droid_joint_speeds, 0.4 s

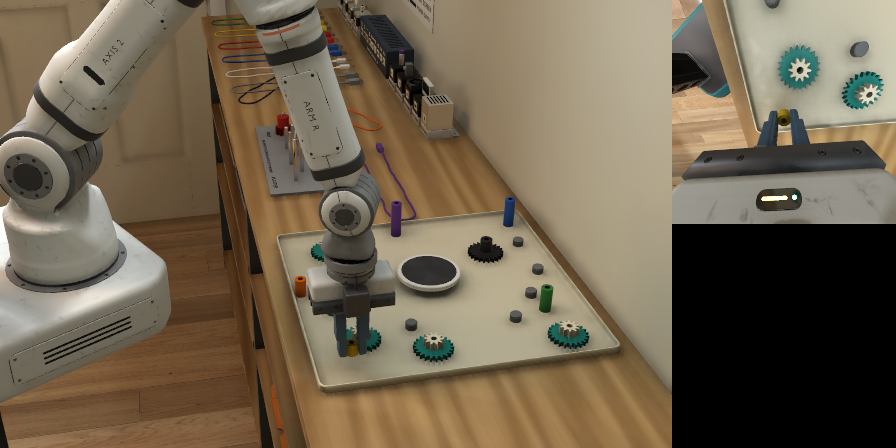R joints 51 34 128 0 17 68, 318 -314 45, 1 -1 -100, 88 -48 1, 17. Torso joints 580. Base. Camera -367 -1116 837, 55 67 -49, 77 -64 -1

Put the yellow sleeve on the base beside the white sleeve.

[-0.53, -0.33, 0.15, -0.01, 0.18, 0.54, 0.92, 0.000, 0.000, 0.000, 0.000]
